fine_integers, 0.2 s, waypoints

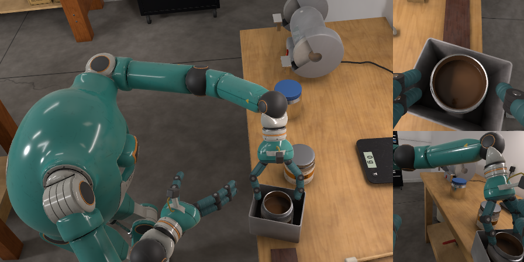R 411 -231 240, 46 87 -17, 88 -44 18, 126, tips 0 -75 146, 12 74 147, -12 74 147. L 589 -192 122, 0 -58 -81, -100 0 0, 84, tips 0 51 145, 12 -50 147, -12 -50 147. Camera 507 -811 1047, -11 68 -73, 99 2 -13
41147,-23081,24017,-16559,-12107,-15576,12610,0,-7487,14559,1152,7362,14675,-1151,7362,14675,58945,-19227,12156,18622,-18648,6012,8413,0,5133,14530,1151,-4974,14691,-1151,-5006,14690

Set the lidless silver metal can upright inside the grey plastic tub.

41135,-23065,24035,-16556,-12110,-15577,12610,0,-7487,14559,1151,7360,14675,-1152,7360,14675,58836,-17361,16244,18610,-18654,6011,8422,0,5136,14531,1152,-5013,14689,-1151,-5025,14687
